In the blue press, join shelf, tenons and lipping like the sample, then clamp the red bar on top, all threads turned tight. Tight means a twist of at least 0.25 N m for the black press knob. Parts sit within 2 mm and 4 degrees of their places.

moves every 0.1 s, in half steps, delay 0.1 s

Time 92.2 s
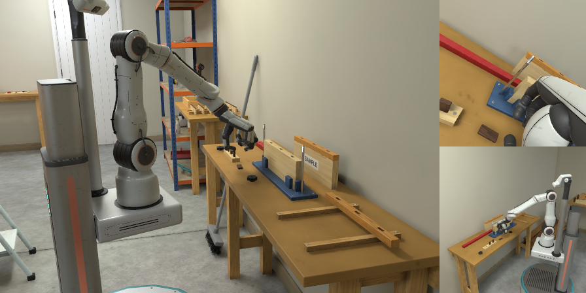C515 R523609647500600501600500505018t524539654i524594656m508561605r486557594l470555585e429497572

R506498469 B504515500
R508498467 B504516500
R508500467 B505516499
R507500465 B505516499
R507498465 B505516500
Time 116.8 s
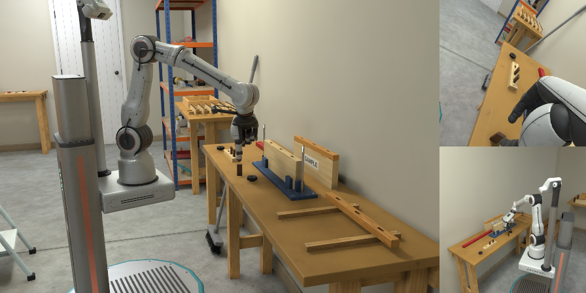C515 R521605626500600500503500600018t521539677i523594678m508562606r486557594l470556585e435500620

R498514498t500505499i499499500
R500530498t500507499i500497500
R500538498t500506500i500496500
R500536498t500504500i500496500m499500500
R498526500t500503500i500496500
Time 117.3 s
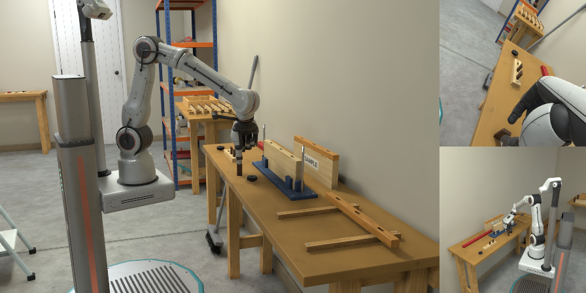C515 R521612625499600500504500600010t521545677i523591678m508562606r486557594l470556585e437500619

R498516500t500504500i500496500
R498506500t500504500i501495500
Rt500504500i501495500
Rt500504500i501495500
Rt500504500i501495500
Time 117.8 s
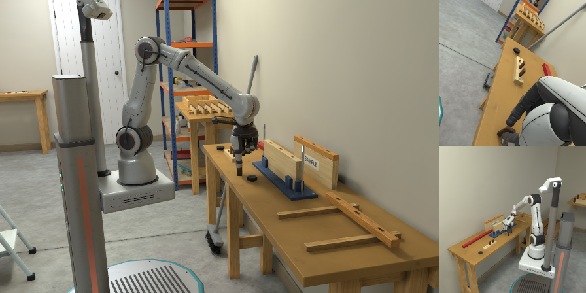C515 R521615625500600500504500600001t522550677i524584678m507562606r486557594l470556585e439501619

Rt499504500i500495500
Rt500504500i500495500
Rt500500499i499499500
Rt501504498i500496498m501500498r500500498l500500499
Rt501508497i500492496m501499495r500500496l501500496
